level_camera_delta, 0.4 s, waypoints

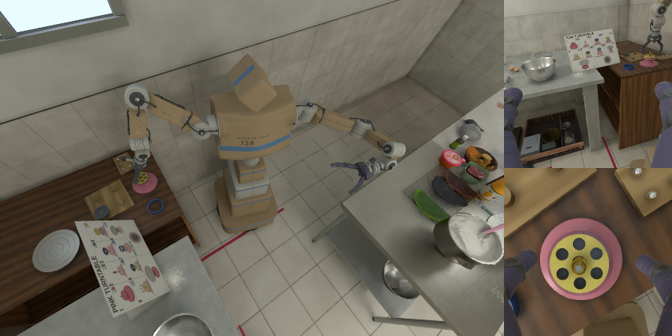R -547 1126 630, -39 92 -1, -2 0 100, 97, tips 0 -58 146, 0 56 147. L 475 867 497, -94 7 -34, -34 5 94, 126, tips 0 75 146, 0 -74 147. Base. Camera 1235, 6 85 52, 100 -7 0

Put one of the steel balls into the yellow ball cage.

R458500542500493501472t500510500i500481490 L500500500500500500500 B500500500
